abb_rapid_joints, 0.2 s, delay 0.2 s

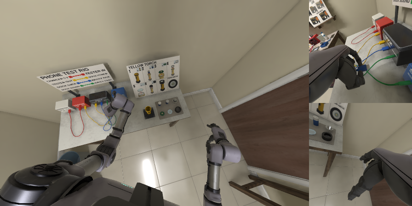R joints -18 15 121 9 -65 9, 383 -325 132, 0 0 -100, 100 0 0, 96, tips 15 -12 123, 26 105 124, 5 106 125, -16 106 122, -40 102 103. L joints 2 4 90 -29 -111 134, 346 411 91, 13 14 -98, 74 -68 0, 4, tips 14 -33 108, 22 -58 110, 5 -46 61, -12 -43 55, -28 -41 50. Torso joints 589. Base. Head 17 69. Camera 214 17 876, 35 11 -93, 30 -96 0
T_ROB_R: MoveAbsJ [-18.2,15.1,121.1,9.4,-65.3,8.5], vmax, fine, tool0;
T_ROB_R: g_MoveTo 96.0;
T_ROB_R: Set_thumb [15.0,-12.0,123.1];
T_ROB_R: Set_index [25.9,105.4,124.4];
T_ROB_R: Set_middle [5.0,106.2,125.3];
T_ROB_R: Set_ring [-16.1,106.2,121.7];
T_ROB_R: Set_little [-39.7,102.0,103.2];
T_ROB_L: MoveAbsJ [1.5,4.2,89.5,-29.5,-110.8,134.4], vmax, fine, tool0;
T_ROB_L: g_MoveTo 4.5;
T_ROB_L: Set_thumb [14.0,-32.5,108.2];
T_ROB_L: Set_index [21.9,-58.3,110.1];
T_ROB_L: Set_middle [5.0,-45.7,61.4];
T_ROB_L: Set_ring [-11.8,-43.4,54.8];
T_ROB_L: Set_little [-27.8,-40.5,50.5];
Set_torso [589.0];
Set_base [0.0,0.0,0.0];
Set_head [17.2,68.6];

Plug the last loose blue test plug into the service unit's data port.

T_ROB_R: MoveAbsJ [-18.2,15.2,121.1,9.5,-65.3,8.6], vmax, fine, tool0;
T_ROB_R: Set_thumb [15.0,-11.9,123.1];
T_ROB_L: MoveAbsJ [8.4,-5.0,78.3,-38.7,-105.5,134.3], vmax, fine, tool0;
T_ROB_L: g_MoveTo 0.0;
T_ROB_L: Set_thumb [17.4,-43.7,103.2];
T_ROB_L: Set_index [20.9,-47.4,102.9];
T_ROB_L: Set_middle [5.0,-44.7,62.4];
T_ROB_L: Set_ring [-11.8,-43.4,55.8];
T_ROB_L: Set_little [-27.6,-40.4,50.5];
Set_base [0.1,0.1,0.0];
